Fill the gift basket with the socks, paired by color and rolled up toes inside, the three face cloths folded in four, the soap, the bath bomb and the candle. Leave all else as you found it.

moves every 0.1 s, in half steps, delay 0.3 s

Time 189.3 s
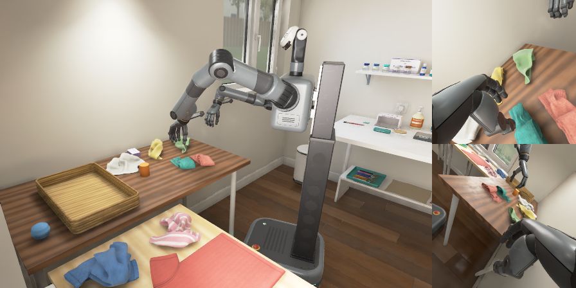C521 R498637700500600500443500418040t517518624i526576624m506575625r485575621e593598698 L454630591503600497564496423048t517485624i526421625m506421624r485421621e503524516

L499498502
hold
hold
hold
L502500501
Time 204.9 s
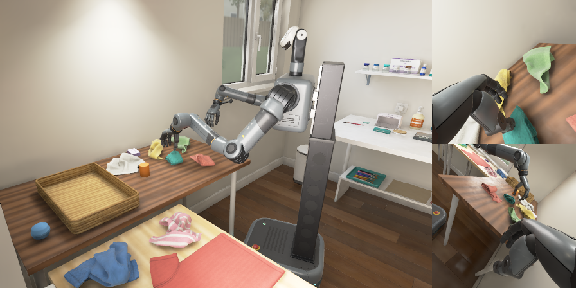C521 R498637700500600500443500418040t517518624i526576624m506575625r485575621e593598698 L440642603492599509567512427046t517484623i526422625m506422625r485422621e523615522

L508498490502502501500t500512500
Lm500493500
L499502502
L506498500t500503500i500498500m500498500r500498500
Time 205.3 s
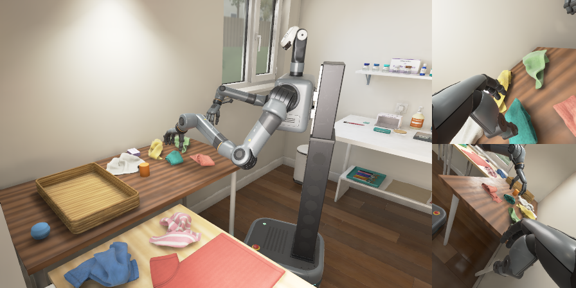C521 R498637699500600500443500418040t517518624i526576624m506575625r485575621e593598698 L447638596489598513566517427075t517499624i528407625m506407625r483407621e530618513

L531492493505502504500t500502500i500498500m500498500r500498500
L558490484510502508500t500502500i500497500m500498500r500497500
L570488480511504511500t500502500m500498500
L571486483511504511500t500503500i500497500m500497500r500497500
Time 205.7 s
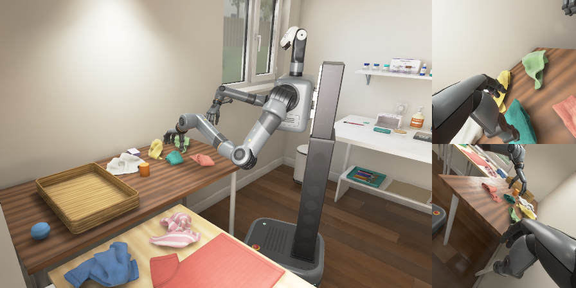C521 R498637700500600500443500418040t517518624i526576624m506575625r485575621e593598698 L448638596489598514566518427081t517503624i528405625m506404625r483405621e531618513

L569488484511504511500m500497500r500497500
L570490485512504509500t500502500i500498500m500497500r500497500
L570496487510504508500t500503500i500497500m500497500r500497500
L568504490510504508500
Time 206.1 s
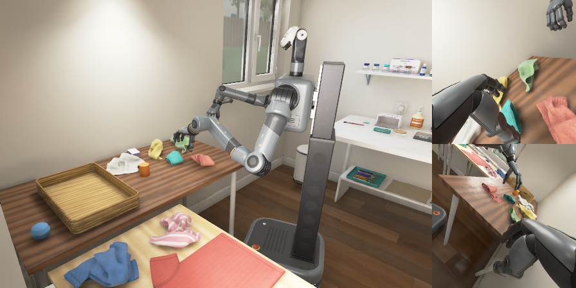C521 R498637699500600500443500418040t517518624i526576624m506575625r485575621e593598698 L462635592481596522562529427088t516506623i528401625m506401625r483401621e544622505

L569510493510504508500t501503499i500497499m500496499r500496500
L569510493509504506500m500497500
L569510493509504506500t500504499i500496499m500495500r500496500
L563510493508504507500
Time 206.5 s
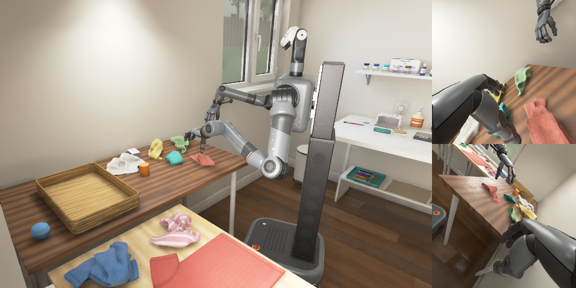C521 R498637700500600500443500418040t517518624i526576624m506575625r485575621e593598698 L477635590475592530558539428094t516509623i529397625m506398625r482398621e561623498

L541506495507502505500m500498500r500498500
hold
hold
hold
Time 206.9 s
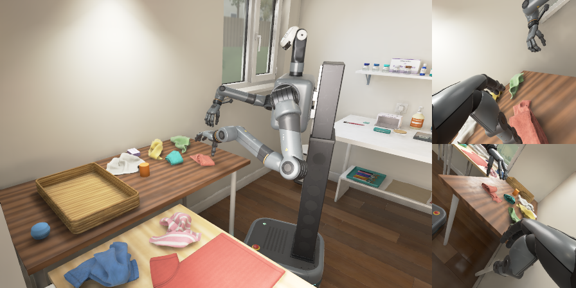C521 R498637700500600500443500418040t517518624i526576624m506575625r485575621e593598698 L491637589471589536554546430096t517513622i529396624m506393625r482394621e578621493

hold
hold
Lt505497501i500496499
Lt534477502i502486494m500492499r500497499
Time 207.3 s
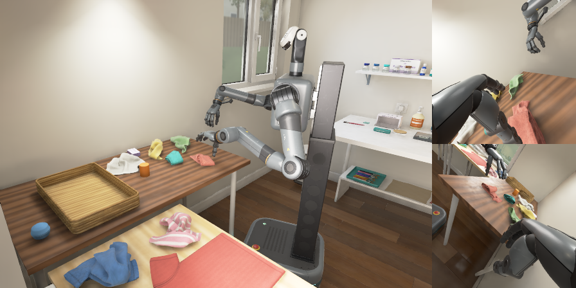C521 R498637700500600500443500418040t517518624i526576624m506575625r485575621e593598698 L491637589471588537554547430096t517513622i529395624m506393625r482393621e580620493

Lt557447490i503477487m500481495r499488495
Lt554420470i503472481m500468487r497474486
Lt517411454i503474478m500467483r497470480
Lt484431460i502484485m500475484r498481487
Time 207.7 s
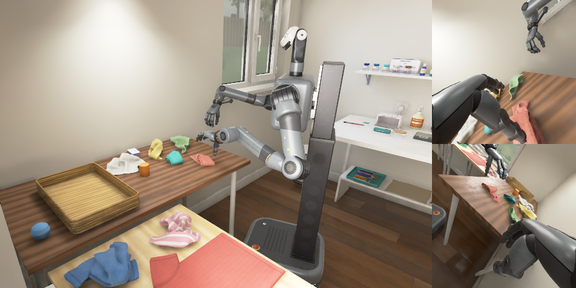C521 R498637700500600500443500418040t517518624i526576624m506575625r485575621e593598698 L491637589471588537554547430096t537502624i530387620m506388624r482391621e580620493

Lt475462478i501493492m500487489r499490491
Li501496495m500495494r499494494
Li500497496m500499499
L504512495m500501500
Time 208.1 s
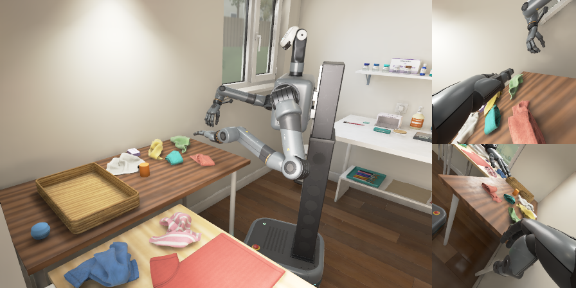C521 R498637700500600500443500418040t517518624i526576624m506575625r485575621e593598698 L491637589471588537554547430029t565401575i533361601m506349604r479360602e580620493

L511536487i500497496
L517552483m500498497
L518554481
L518556481
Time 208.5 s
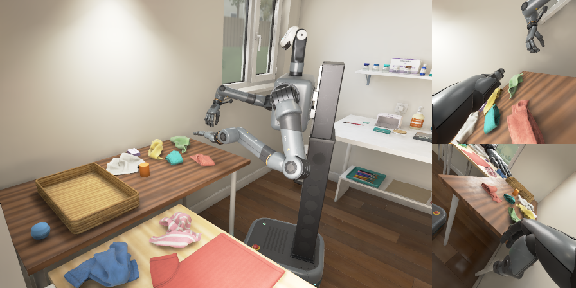C521 R498637700500600500443500418040t517518624i526576624m506575625r485575621e593598698 L492639588471588537554547430025t558397574i533360601m506350605r478356597e581620492

L517556483
L517554483
L518554481
L514542486
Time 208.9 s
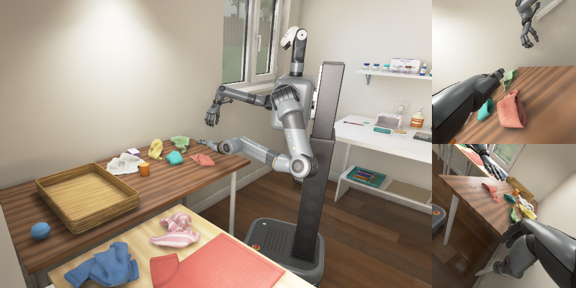C521 R498637700500600500443500418040t517518624i526576624m506575625r485575621e593598698 L496651584472588537554547430027t558397574i533360600m506348602r478356597e587616490

L507520494
L501506498
hold
hold
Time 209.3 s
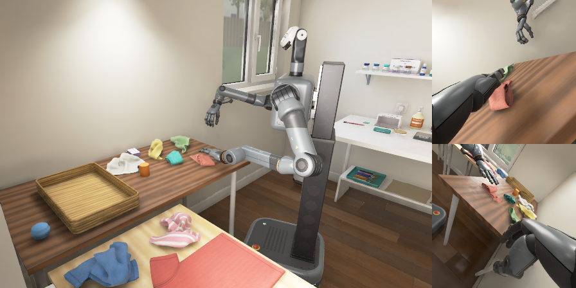C521 R498637699500600500443500418040t517518624i526576624m506575625r485575621e593598698 L499661581471588537554547430027t558397574i533360600m506348602r478356597e590614488

L500500500
L500506500
L499510502
L497510501
L497512501
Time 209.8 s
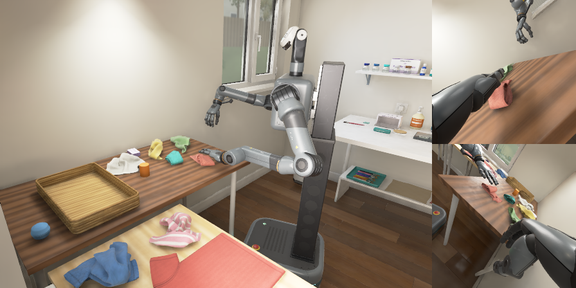C521 R498637700500600500443500418040t517518624i526576624m506575625r485575621e593598698 L499661581471588537554547430027t558397574i533360600m506348602r478356597e590614488

L500512500
L500510500
L499510502
L499512502
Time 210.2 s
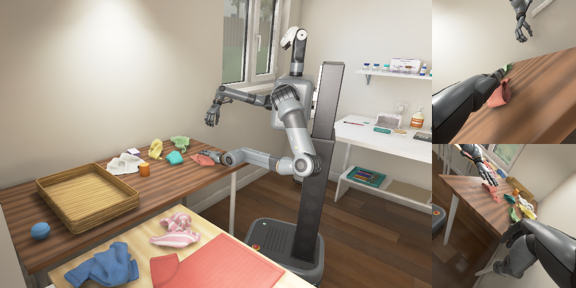C521 R498637700500600500443500418040t517518624i526576624m506575625r485575621e593598698 L499663581472588537554547430027t558397574i533360600m506348602r478356597e589615488

L500512500
L500512500
L499510502
L499506502
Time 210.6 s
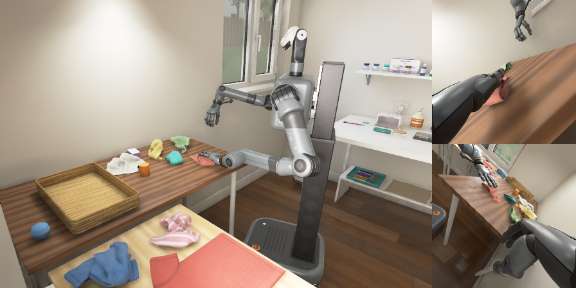C521 R498637700500600500443500418040t517518624i526576624m506575625r485575621e593598698 L499666581471588537554547430027t558397574i533360600m506348602r478356597e589615489

hold
hold
hold
L500502500
